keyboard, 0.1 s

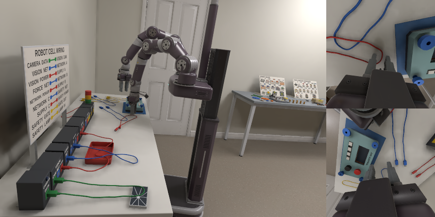R -260 359 1541, -1 100 0, -73 -1 -69, 36. L -162 492 1434, 1 100 0, 22 0 98, 26. Base. Camera 1322, 3 29 96, 99 -12 0

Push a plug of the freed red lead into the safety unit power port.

R> d2 s1 L> d1 r15 s5 q1 z3
